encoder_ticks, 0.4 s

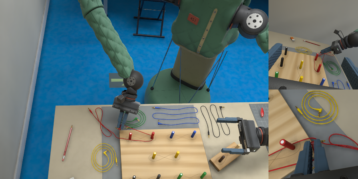R joints 113 30 -125 109 -128 47 86, 862 -40 69, 67 18 -72, 25 -97 -1, 6. L joints 49 73 -42 111 -36 31 -56, 771 342 252, 50 -86 -7, -86 -51 6, 110. Torso joints 503. Camera 1390 243 1122, -55 -26 -79, -52 85 9
3335,2390,631,3286,593,2583,3029,6,2606,2879,1576,3315,1634,2403,1409,110,503

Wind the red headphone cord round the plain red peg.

3322,2442,645,3214,637,2586,2951,0,2606,2879,1576,3315,1634,2403,1409,110,502
